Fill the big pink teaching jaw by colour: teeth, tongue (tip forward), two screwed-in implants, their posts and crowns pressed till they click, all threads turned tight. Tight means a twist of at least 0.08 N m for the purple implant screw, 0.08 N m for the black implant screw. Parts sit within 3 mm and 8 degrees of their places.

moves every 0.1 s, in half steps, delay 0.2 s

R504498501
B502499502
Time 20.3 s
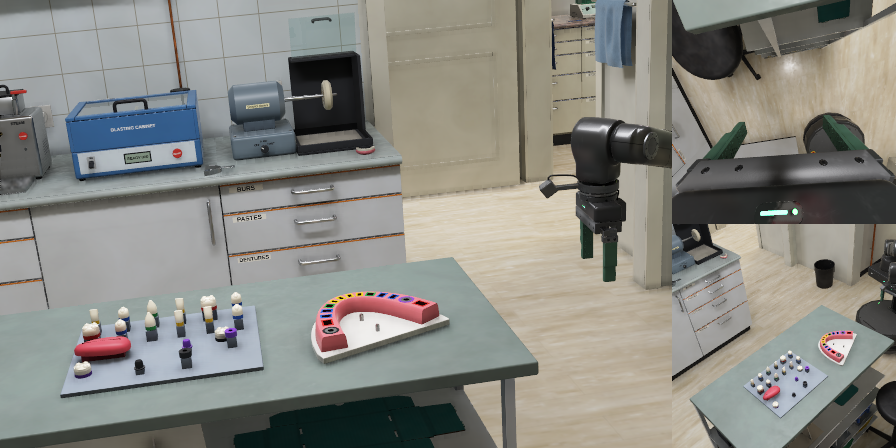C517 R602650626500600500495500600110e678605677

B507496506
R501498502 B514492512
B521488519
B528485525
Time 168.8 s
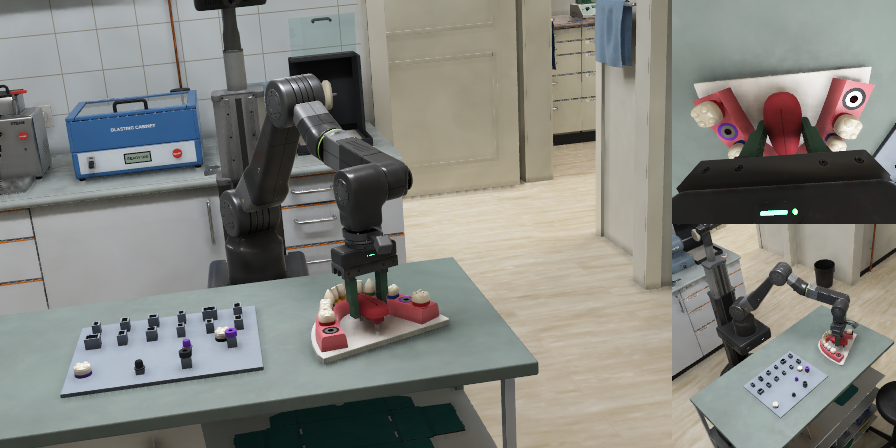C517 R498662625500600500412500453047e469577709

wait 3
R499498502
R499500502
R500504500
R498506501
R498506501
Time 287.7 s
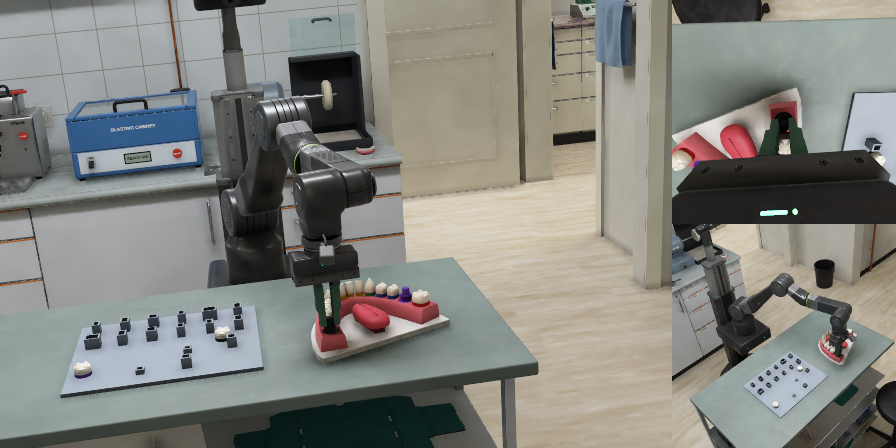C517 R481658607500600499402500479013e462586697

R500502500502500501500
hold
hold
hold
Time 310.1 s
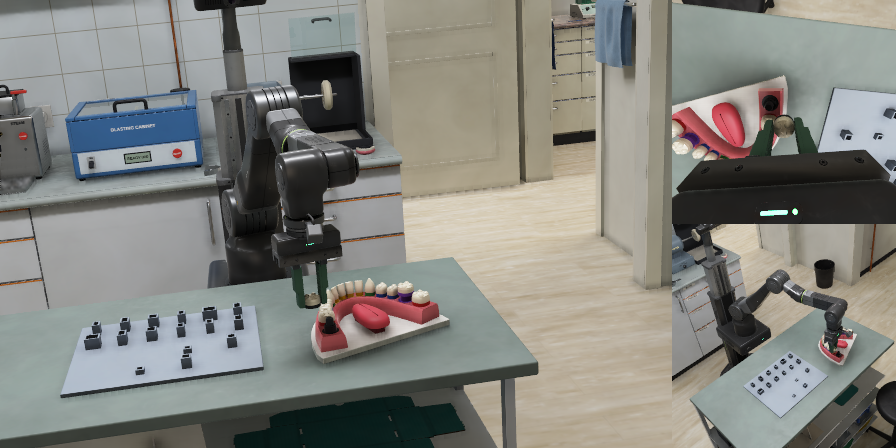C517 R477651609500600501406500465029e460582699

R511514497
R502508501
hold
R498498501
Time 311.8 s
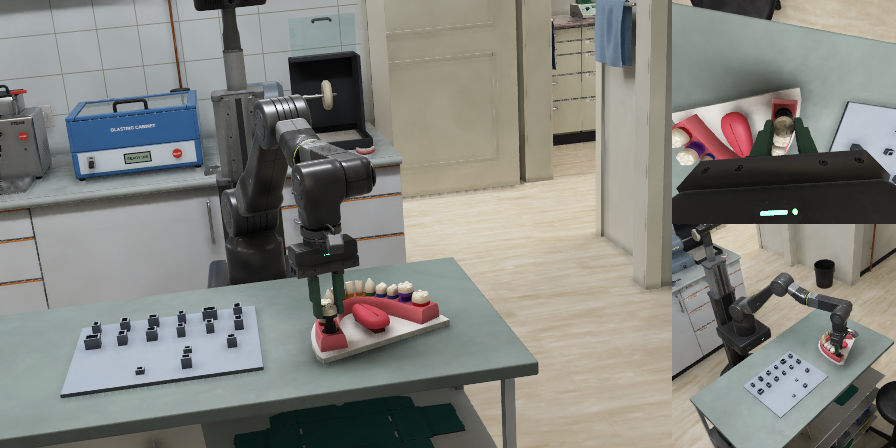C517 R481654607500600500407500463029e462585698

hold
R500500500
R500504500
R499508502
R498508501
R498508501
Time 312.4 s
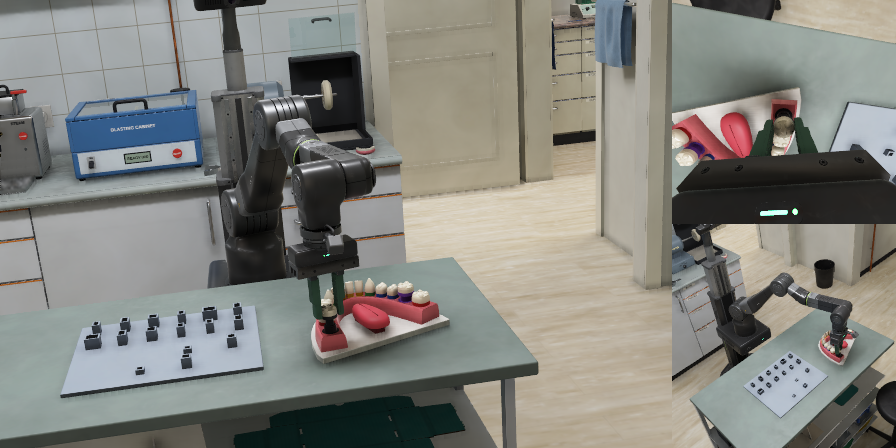C517 R481655607500600500407500463029e462585697

R498508501
R498508501
R498508501
R499508504
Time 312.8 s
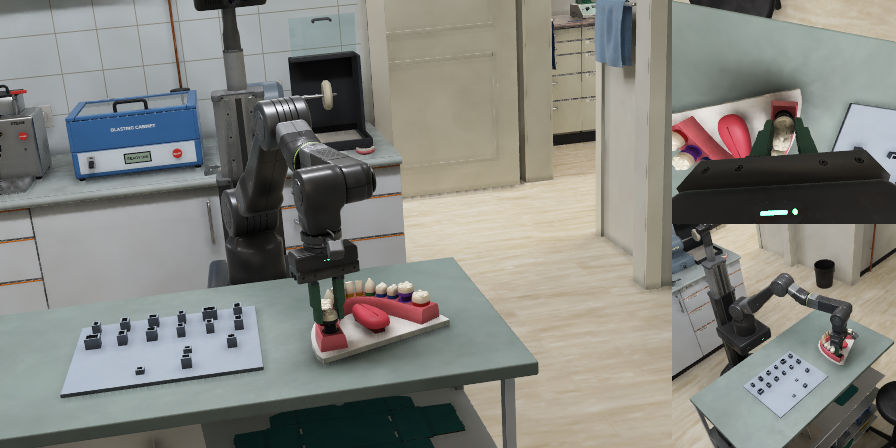C517 R481657607500600500407500463029e462586697

R499508504
R498512501
R498514501
R498518501
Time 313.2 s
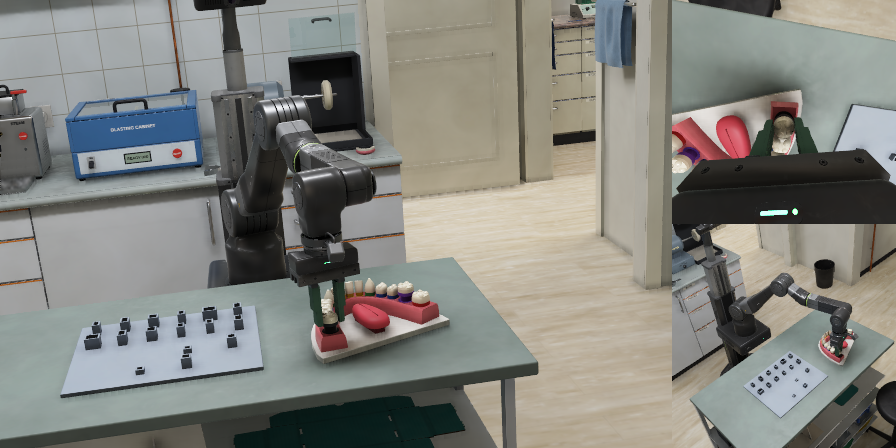C517 R481658607500600499407500463029e462586697

R498522501
R498526501
R498500499500500500500
R498500501
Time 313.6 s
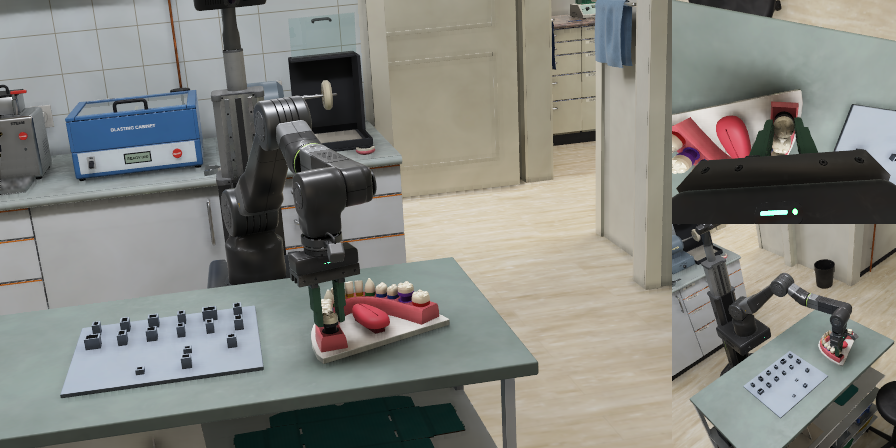C517 R481658607500600499407500463029e462586697

hold
hold
hold
hold
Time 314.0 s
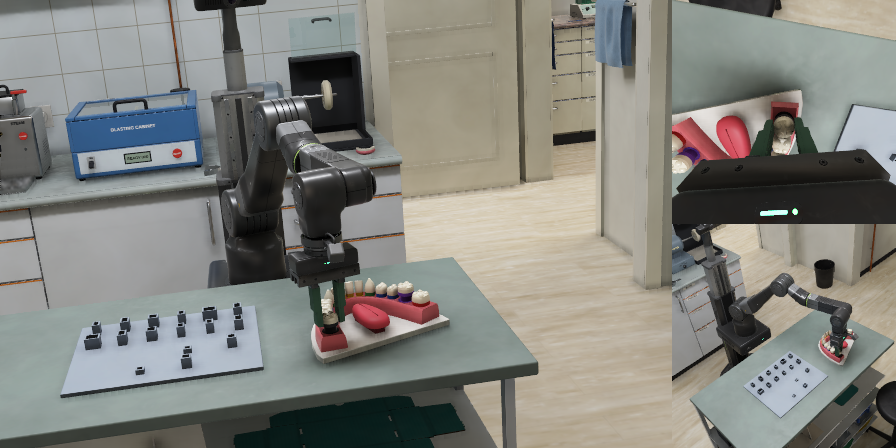C517 R481658607500600499407500463029e462586697

R498496501502500501500
R498494501
R497492503
hold
hold
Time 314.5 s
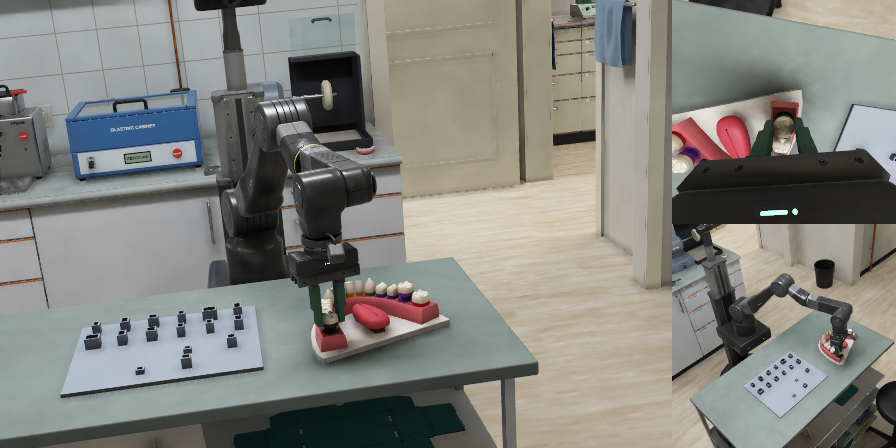C517 R481658607500600500407500463029e462586697

R497498503
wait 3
R498498501500500500500
hold
hold
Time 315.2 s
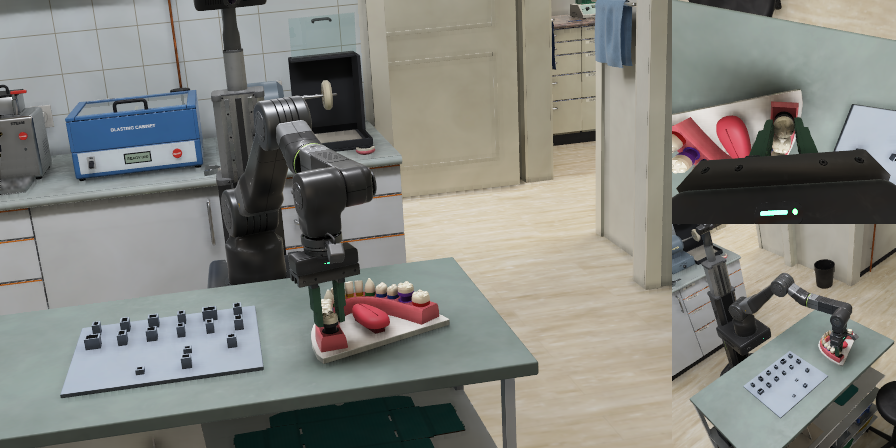C517 R481658607500600500407500463029e462586697

hold
R498498501500500500510
R498498501500500500509
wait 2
R499496502
R499486504
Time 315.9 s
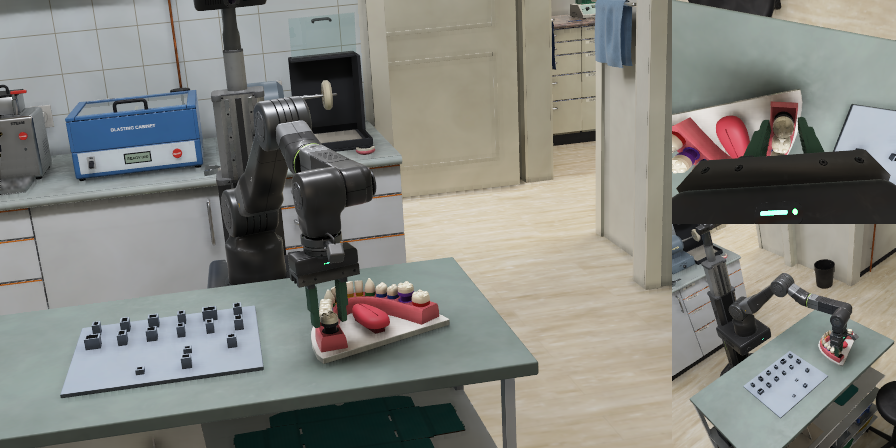C517 R481657607500600500407500463039e462586697

R499474504
R499460502
R499450504
R498438508
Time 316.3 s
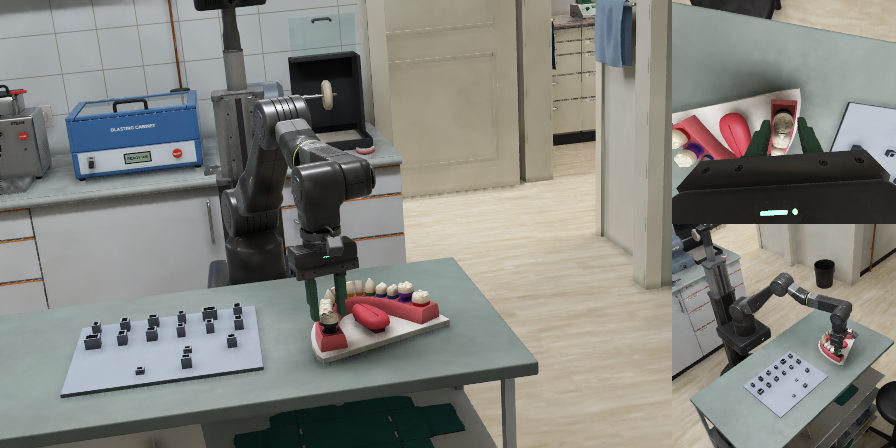C517 R481652607500600500407500463038e462585698

R496432513500500500540
R492432527500500500540
R488434538500500500540
R485438550500500500540
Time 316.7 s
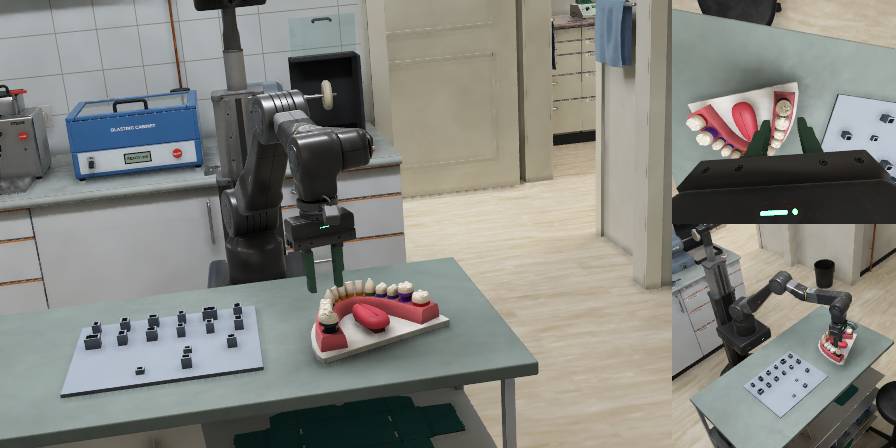C517 R480639610500600500407500463038e461581701

R484448552500500500540
R487462542500500500540
R491476529500500500532
R493488515
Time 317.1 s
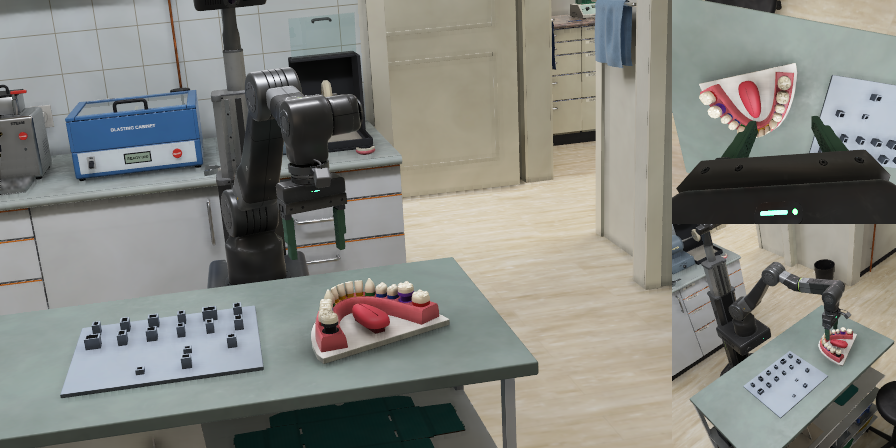C517 R477627620500600499407500463078e457571711

hold
hold
hold
hold
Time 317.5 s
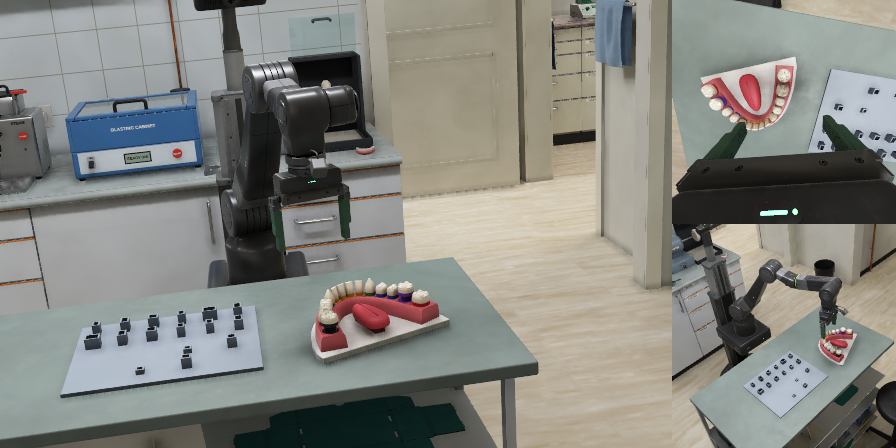C517 R477626622500600500407500463110e457569712

hold
hold
hold
hold
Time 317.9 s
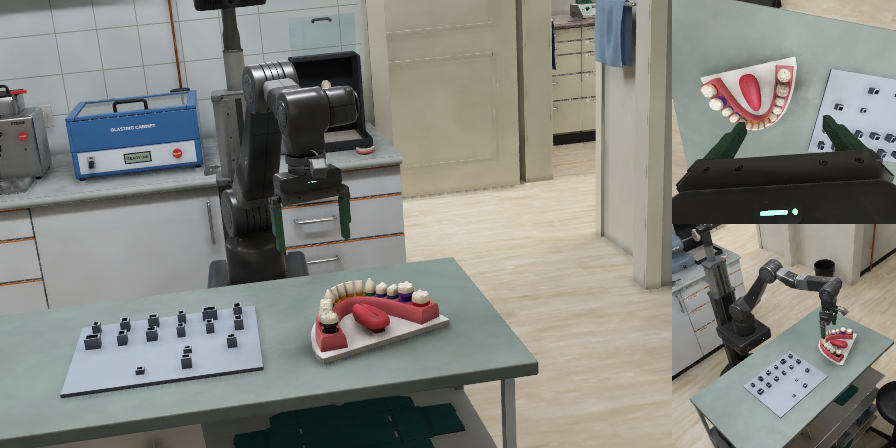C517 R477626622500600500407500463110e457569712

hold
hold
hold
hold
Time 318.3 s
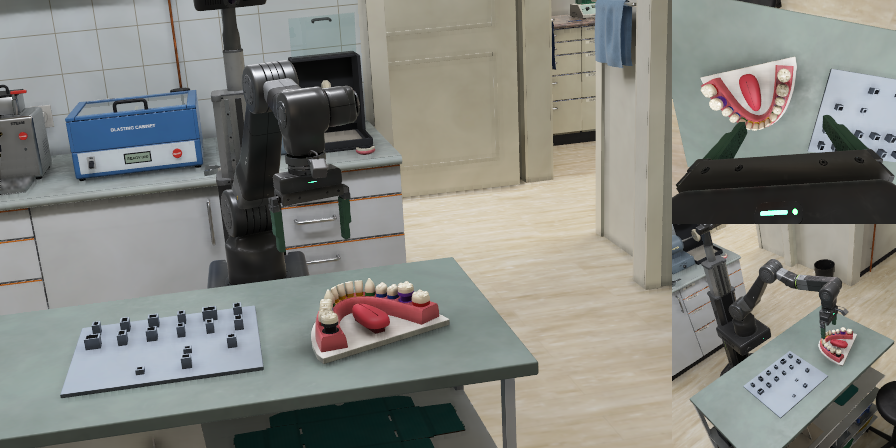C517 R477626622500600500407500463110e457569712

done
